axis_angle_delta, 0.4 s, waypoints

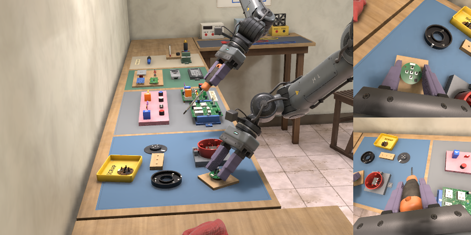R 314 -182 187, 67 23 -71, 32 -95 0, 33. L 349 160 30, 64 29 -71, 41 -91 0, 45. Base. Camera 506 1176 544, -5 -94 -33, -100 7 -4

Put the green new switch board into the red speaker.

right position: 0.0 0.0 0.0; gripper: 2.0
left position: 0.0 -0.7 2.9; rotation: -0.03 0.00 -1.00 1.1; gripper: 4.3
base: 0.0 0.0 0.0
